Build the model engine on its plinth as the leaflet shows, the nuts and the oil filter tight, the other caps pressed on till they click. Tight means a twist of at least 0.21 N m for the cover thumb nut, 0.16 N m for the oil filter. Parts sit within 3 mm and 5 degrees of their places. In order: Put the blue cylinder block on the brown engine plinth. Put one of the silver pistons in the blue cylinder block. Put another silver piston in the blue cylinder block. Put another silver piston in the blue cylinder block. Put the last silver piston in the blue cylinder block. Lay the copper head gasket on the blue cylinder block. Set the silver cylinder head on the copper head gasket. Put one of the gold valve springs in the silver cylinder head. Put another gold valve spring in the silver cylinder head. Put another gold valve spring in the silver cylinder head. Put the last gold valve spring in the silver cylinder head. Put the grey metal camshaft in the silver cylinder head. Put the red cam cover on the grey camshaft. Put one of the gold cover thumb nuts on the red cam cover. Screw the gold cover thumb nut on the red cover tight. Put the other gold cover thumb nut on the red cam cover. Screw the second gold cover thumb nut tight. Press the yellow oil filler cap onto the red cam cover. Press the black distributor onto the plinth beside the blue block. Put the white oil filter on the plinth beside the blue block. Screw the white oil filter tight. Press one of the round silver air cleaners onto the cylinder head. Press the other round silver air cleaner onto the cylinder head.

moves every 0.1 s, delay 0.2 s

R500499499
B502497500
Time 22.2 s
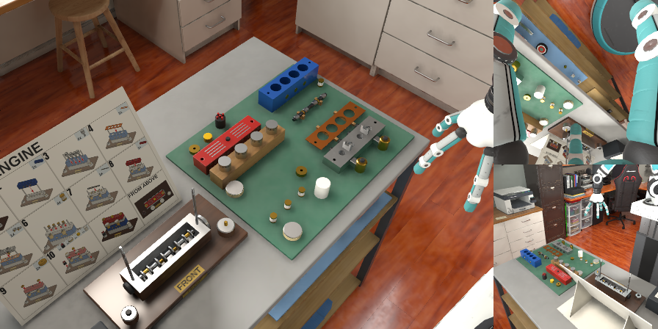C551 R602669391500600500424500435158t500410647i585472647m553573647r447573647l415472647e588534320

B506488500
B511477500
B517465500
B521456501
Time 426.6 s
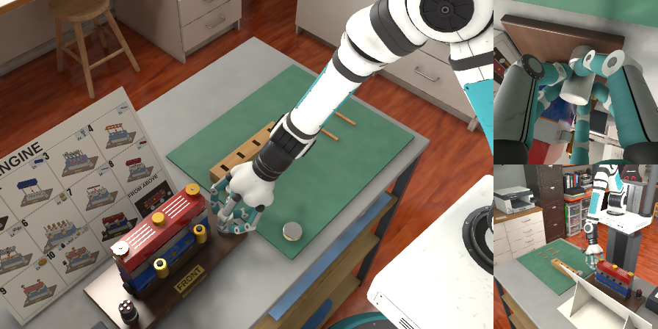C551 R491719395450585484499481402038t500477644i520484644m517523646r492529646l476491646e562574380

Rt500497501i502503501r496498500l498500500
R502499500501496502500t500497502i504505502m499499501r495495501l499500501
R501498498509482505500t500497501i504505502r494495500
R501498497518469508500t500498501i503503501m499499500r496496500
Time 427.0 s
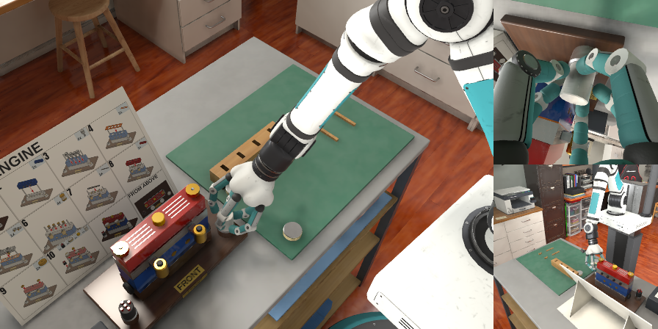C551 R491719394449584483505483402041t500474646i524488645m517524647r487527647l473491646e562574381

R501498497523462509500
R501499499524460508500t500500501i502501501m499498500r499498500l502501500
R501499500525460508500t500504501m497496500r502495500l505502500
R501499500524462508500t500505500m497496500r502496500l506502500
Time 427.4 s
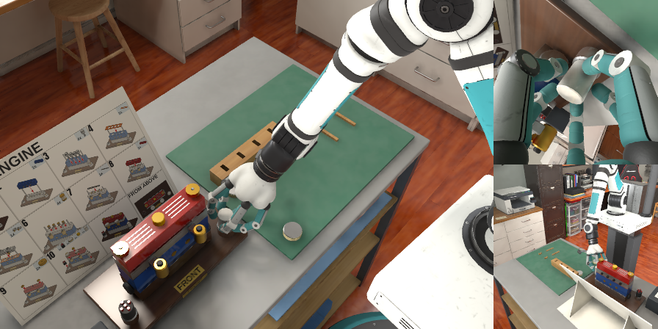C551 R490718394449584482551514415040t500472646i526490646m516523647r484524646l473491647e562574381

R501499500515476506500t500506500m500500499r503496500l500500499
Rt500501500r503496500
Rt500501499m503497499r503496500
R501499500500500500500t500505498i495502498m498493498r502497498l507502498
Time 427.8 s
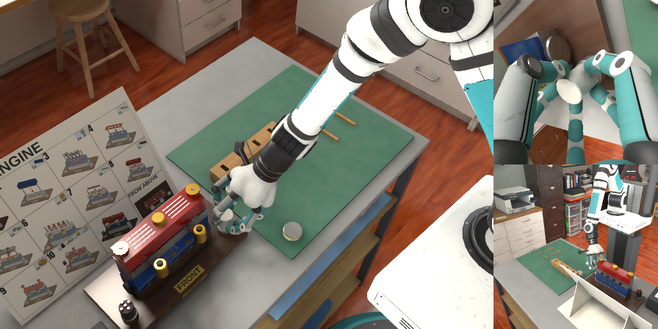C551 R490718394448584483575535444035t500476648i527491647m515524647r486519647l474491647e562574381

Rt500510496i488504495m492488495r506491494l514504495
Rt500515493i483506492m488484491r510486490l520506491
R501499500499501500500t500515492m487483490r511485490l519506490
R501498500496507499500
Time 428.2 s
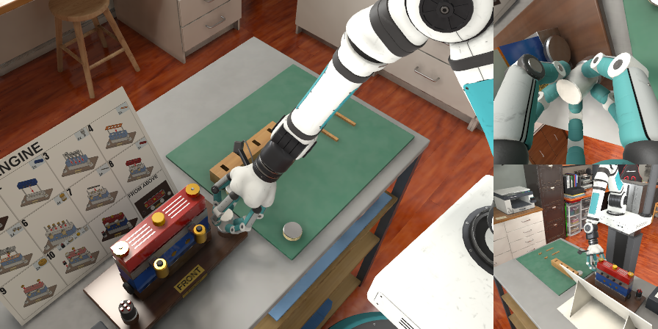C551 R490718394449584483576534444032t500477647i522493645m515523647r487518646l476492647e562574381

R502498500492513498500t500514493m487484491l519505491
R502499500490516498500m485485491l519503491
R502499501489517498500i488507493m483487490r508485491
R502498501489518497500i489509493m481489490r507484491l520500490
